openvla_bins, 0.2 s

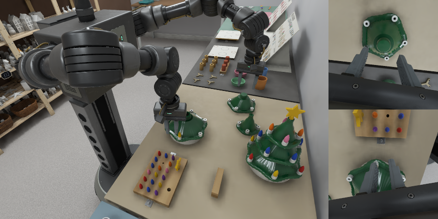R 30 80 720, 8 77 63, -98 -4 17, 21. L 399 -120 909, 8 77 63, -87 -26 43, 56. Base. Camera 1460, -8 -77 -63

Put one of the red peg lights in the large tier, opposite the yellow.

106 152 129 126 92 99 50 128 128 128 128 128 128 130 128 128 128
